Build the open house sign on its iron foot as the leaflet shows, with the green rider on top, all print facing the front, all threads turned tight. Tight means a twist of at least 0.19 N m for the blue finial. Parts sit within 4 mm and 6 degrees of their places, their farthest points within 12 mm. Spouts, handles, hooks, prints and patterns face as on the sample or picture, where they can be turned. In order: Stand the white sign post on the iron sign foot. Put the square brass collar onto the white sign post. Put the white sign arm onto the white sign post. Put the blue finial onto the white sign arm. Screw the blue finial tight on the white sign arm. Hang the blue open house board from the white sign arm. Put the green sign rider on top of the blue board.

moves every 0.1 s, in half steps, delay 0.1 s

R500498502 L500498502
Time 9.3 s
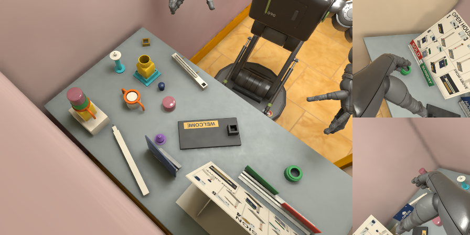C565 R512646414497528404400506505096t515488623i521606624m504606625r487607622l472604602e491664511 L615693347418550474454468583096t515512623i521394624m504394625r487393622l472396602e707706381

L499502508502502498500
L496510516506508497500
L491522527513514492500
R502498502 L485534536520520488500
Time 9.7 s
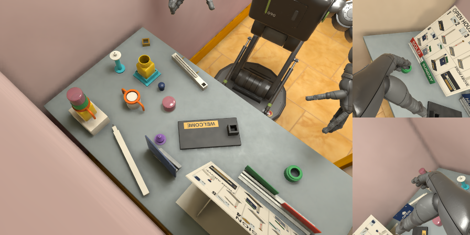C565 R512646414497528404400506505096t515488623i521606624m504606625r487607622l472604602e491664511 L614696349418553479457466584096t515512623i521394624m504394625r487393622l472396602e707706381

L482540544524524487500
L482544546524524487500
L482544546524524487500
L482544546524524487500
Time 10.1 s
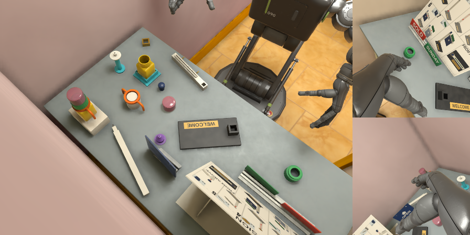C565 R512646414497528404400506505096t515488623i521606624m504606625r487607622l472604602e491664511 L611705358421562501467456583096t515512623i521394624m504394625r487393622l472396602e705708380

L482542546526526487500
L482542546526526487500
L482542544524524487500
L480544546524524487500
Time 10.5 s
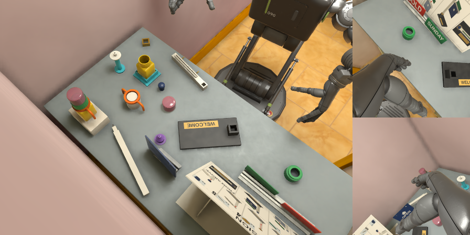C565 R512646414497528404400506505096t515488623i521606624m504606625r487607622l472604602e491664511 L608712367428566522475446580096t515512623i521394624m504394625r487393622l472396602e702710379

L480544546524524487500
L480544546524526487500
L483540540522524487500e475508491
L485534536518520488500e485498492
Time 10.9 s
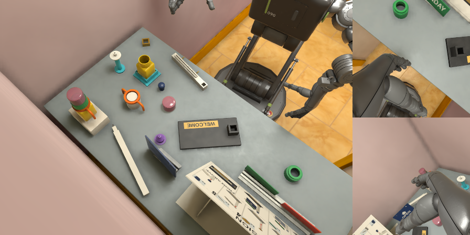C565 R512646414497528404400506505096t515488623i521606624m504606625r487607622l472604602e491664511 L604722377440566544483435574096t515512623i521394624m504394625r487393622l472396602e697714378

L489526527513514492500e491494493
L493518521511510495500
L496510514506506497500
hold
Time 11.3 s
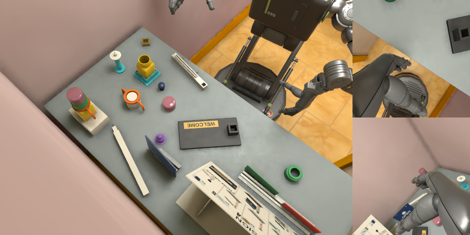C565 R512646414497528404400506505096t515488623i521606624m504606625r487607622l472604602e491664511 L602727382448565556486429569096t515512623i521394624m504394625r487393622l472396602e694714376

hold
hold
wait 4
L502496502 B501501500
B509504500
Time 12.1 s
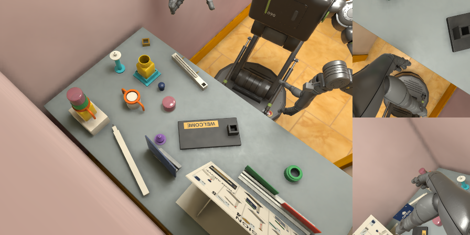C565 R512646414497528404400506505096t515488623i521606624m504606625r487607622l472604602e491664511 L602727382449565556486429569096t515512623i521394624m504394625r487393622l472396602e693714376

B522510500
B536516500
B546521500
B552523500
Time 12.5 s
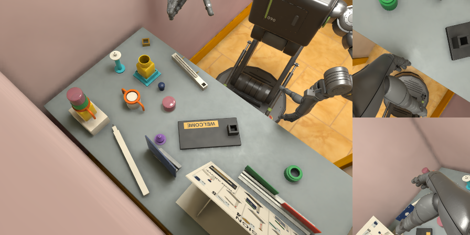C565 R510646401497528404400506505096t515488623i521606624m504606625r487607622l472604602e489664496 L600726368449565556486429569096t515512623i521394624m504394625r487393622l472396602e691714362

B553523500
B549522500
L501496506 B540518500
B527512500
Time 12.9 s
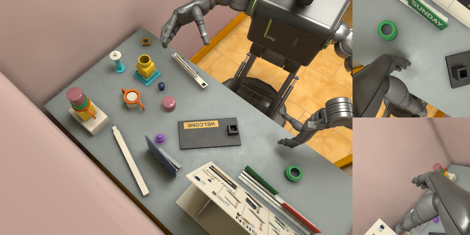C565 R506646379497528404400506505096t515488623i521606624m504606625r487607622l472604602e486664478 L597727347449565556486429569096t515512623i521394624m504394625r487393622l472396602e688714344

B513506500
hold
hold
hold
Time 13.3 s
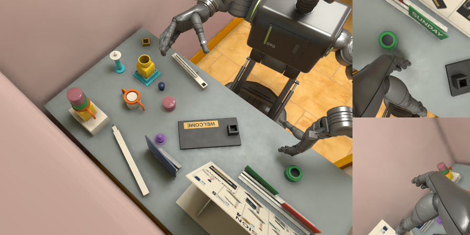C565 R506645375497527404400505505096t515488623i521606624m504606625r487607622l472604602e485664471 L596726343449565556486429569096t515512623i521394624m504394625r487393622l472396602e687714336

hold
hold
hold
hold
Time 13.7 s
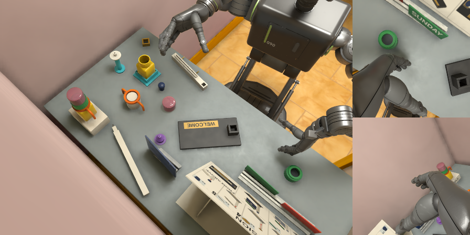C565 R505646374497528404400506505096t515488623i521606624m504606625r487607622l472604602e485664470 L596727342449565556486429569096t515512623i521394624m504394625r487393622l472396602e687714336

hold
hold
hold
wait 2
Ri501500500m501500500r500484501l500495502
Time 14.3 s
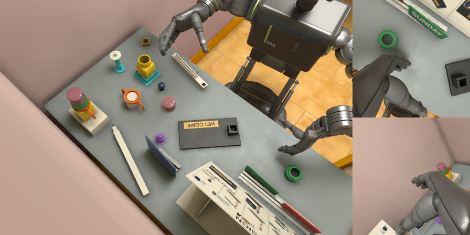C565 R505646374497528404400506505096t515488623i521606624m504606625r487607622l472604602e485664470 L596727342449565556486429569096t515512623i521394624m504394625r487393622l472396602e687714336

Ri502500500r500456492l502471507
Ri502500500m502500500r502438465l506442491
Rr503453448l507442463
Rl505468455
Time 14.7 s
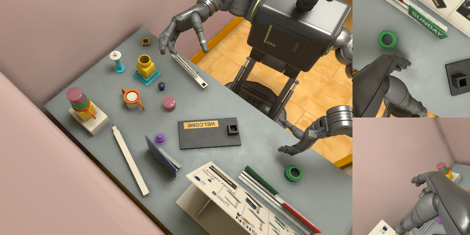C565 R505646374497528404400506505096t515488623i523605624m506606625r489549600l475556603e485664470 L596727342449565556486429569096t515512623i521394624m504394625r487393622l472396602e687714336

Rl501493467
Rr500500495l500500490
Rt500501500i500495501m500498500r500501495l500501495
R493510495504498500500t500507501i500490501m500493500r500501496
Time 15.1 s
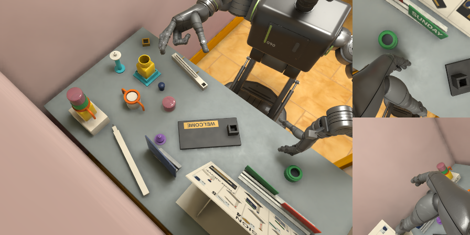C565 R505646374497528404400506505096t515488623i523606624m506606625r490539570l479538562e485664470 L596727342449565556486429569096t515512623i521394624m504394625r487393622l472396602e687714336

R482526486510494503500t500511501i501486501m500488500
R465550474515490506500t500514501i501488500m500488500
R450568466521488507500t500512500i500489500m500488500
R442578461525486507500t500512500i500489500m500488500
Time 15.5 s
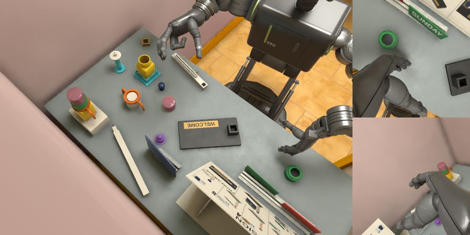C565 R502651371500533406400503502079t515499624i524591626m506595625r490540566l478539559e484667472 L596727342449565556486429569096t515512623i521394624m504394625r487393622l472396602e687714336

R440578460527484507500t500513500i500489500m500488500
R440580462527484509500t500506500i500496500m500489500
R440578464527486509500t500504500i500496500m500495500
R440578466527486509500t500503500m500496500
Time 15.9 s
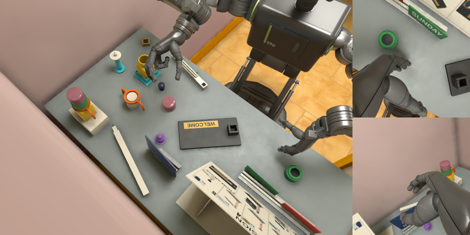C565 R489670363507552415400498490051t515513624i524579626m506579625r490540566l478539559e482675473 L596727342449565556486429569096t515512623i521394624m504394625r487393622l472396602e687714336

R440580466527484507500e497514494
R440580466527484507500t500504500i500497500m500497500e498512484
R438580466527486507500t500501500i500500499m501500500e498508480
R440576464527486509500t500501500i500501500m500501500e498510466
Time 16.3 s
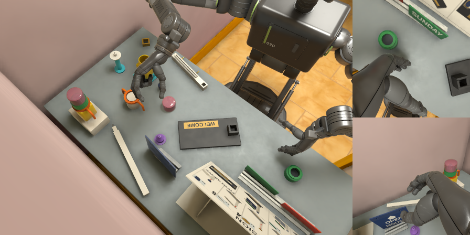C565 R477686356513567427402496479044t515517624i524575626m506576625r490540566l478539559e482678470 L596727342449565556486429569096t515512623i521394624m504394625r487393622l472396602e687714336

R440580462527484509500i500501500m500501500e499510458
R443582459529484510500
R445576453527486509500
R452580450529488510500
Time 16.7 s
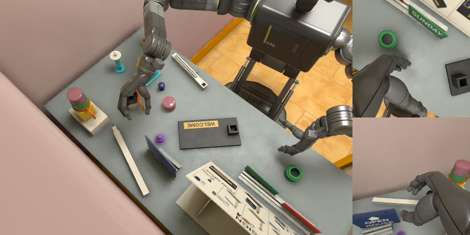C565 R467701350515579441405495469045t515517624i524577625m506577625r490540566l478539559e482679464 L596727342449565556486429569096t515512623i521394624m504394625r487393622l472396602e687714336

R454578444529488508500
R459580441529486510500
R465580439527486509500
R474576446525488509500
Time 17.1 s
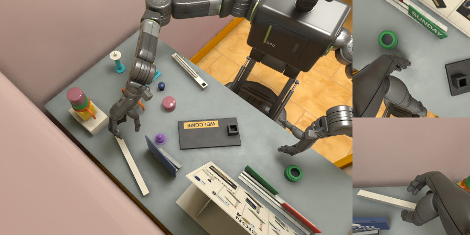C565 R456720338515591461409498458045t515517624i524576625m506577625r490540566l478539559e485683443 L596727342449565556486429569096t515512623i521394624m504394625r487393622l472396602e687714336

R483566458521492507500
R491550473515494506500
R496538483511494505500
R499520494
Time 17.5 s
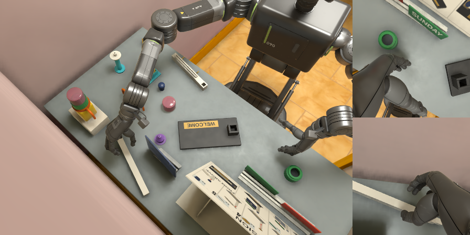C565 R453732331513596475412500453045t515517624i524576625m506577625r490540566l478539559e490686431 L596727342449565556486429569096t515512623i521394624m504394625r487393622l472396602e687714336

hold
R502498502
hold
hold
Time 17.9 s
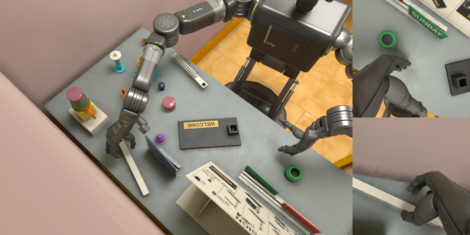C565 R453735330513596477412500452045t515517624i524576625m506577625r490540566l478539559e491687430 L596727342449565556486429569096t515512623i521394624m504394625r487393622l472396602e687714336

R502496500502500500500
R502498500t500502500i500498500m500498500
R502512498t500505500i500497500
R502530498t500501500i500499500m500499500
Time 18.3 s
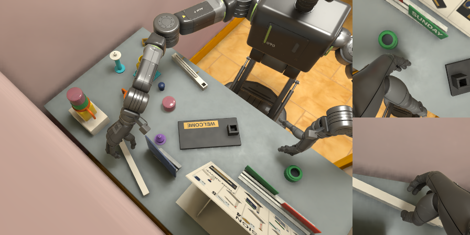C565 R453734330513597478412500452044t515517624i524576625m506576625r490540566l478539559e491687429 L596727342449565556486429569096t515512623i521394624m504394625r487393622l472396602e687714336

R504546497t500506499i500497499m500497499
R505554495t499500500i500499500m500499500
R505548495m500499500
R502532496t500498500
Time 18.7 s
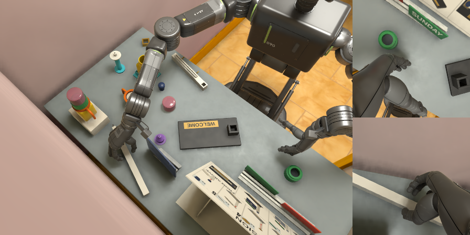C565 R453744329513597478412500452037t515521624i524573625m506574625r490540566l478539559e492692427 L596727342449565556486429569096t515512623i521394624m504394625r487393622l472396602e687714336

hold
R500502502
hold
hold
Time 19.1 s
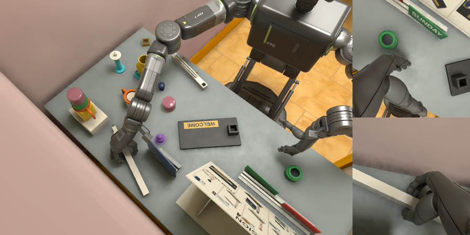C565 R453747328513597478412500452039t515520624i524573625m506574625r490540566l478539559e493693427 L596727342449565556486429569096t515512623i521394624m504394625r487393622l472396602e687714336

hold
hold
hold
R503496504
R503494504
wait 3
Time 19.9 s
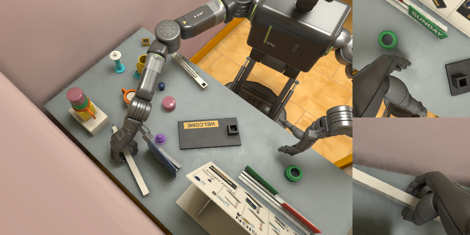C565 R454747329513597478412500452039t515520624i524573625m506574625r490540566l478539559e492693427 L596727342449565556486429569096t515512623i521394624m504394625r487393622l472396602e687714336

Rt500504500i500496500m500496500
Ri500495500m500495500
Rt500504500i500495500m500495500
Rt500504500i500495500m500495500
Ri500495500m500495500
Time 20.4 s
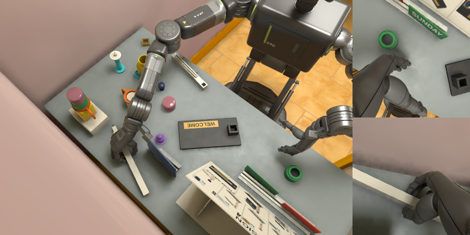C565 R454747329513597478412500452030t515524624i524569625m506569625r490540566l478539559e492693427 L596727342449565556486429569096t515512623i521394624m504394625r487393622l472396602e687714336

Rt500503500i500495500m500495500
Rt500503500i500495500m500495500
Rt500504500i500495500m500495500
Rt500499500m500495500
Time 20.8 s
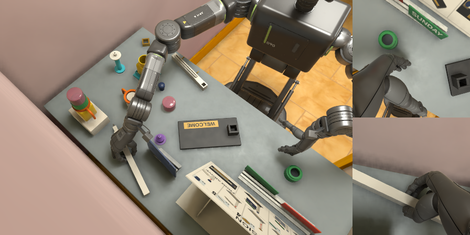C565 R454747329513597478412500452021t515527624i524562626m506563625r490540566l478539559e492693427 L596727342449565556486429569096t515512623i521394624m504394625r487393622l472396602e687714336

Rt500504499i499498499m500499499
Rt501510497i499496498m500497498r500500498l501500498
Rt501517496i499495498m500496497r500500497
Rt501515496i499494498r500500497l501500497
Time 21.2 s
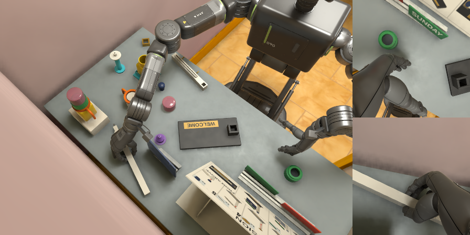C565 R454747329513597478412500452019t515528624i524561625m506561625r490540565l479539558e492693427 L596727342449565556486429569096t515512623i521394624m504394625r487393622l472396602e687714336

Ri499493498m500494498r500500497
Rr500500497l501500498
Rr500500497l500500498
hold
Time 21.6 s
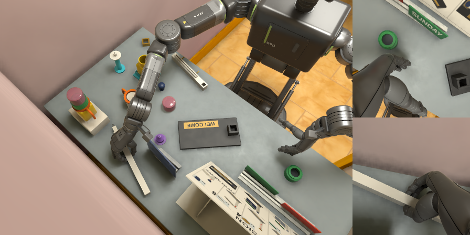C565 R454747329513597478412500452018t515529624i524561625m507562625r490540562l479539556e492693427 L596727342449565556486429569096t515512623i521394624m504394625r487393622l472396602e687714336

Rm499493497r500500497l500500498
R502484502500498502500
R502464500501496504500r500501498l500501498
R506428499504492513500
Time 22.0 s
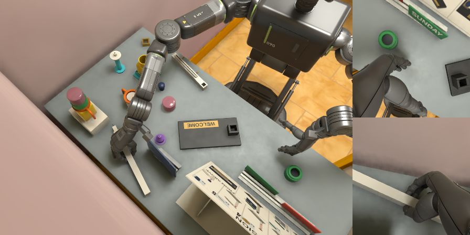C565 R454745329512597478413500451018t515529624i524561625m506562625r491540558l479540553e492692427 L596727342449565556486429569096t515512623i521394624m504394625r487393622l472396602e687714336

R513400496510488519500
R519380494511486524500r499501499l500501499
R525378493511486524500
R531382494511484524500
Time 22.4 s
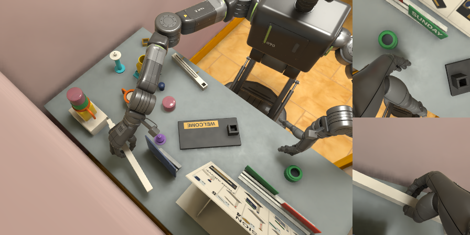C565 R455727328501599484417492444018t515529624i524561625m506561625r490541557l478541552e492684427 L596727342449565556486429569096t515512623i521394624m504394625r487393622l472396602e687714336

R537384494513482526500r500501499l500501499
R545386497513480528500
R552390500515480528500
R564400506515480528500
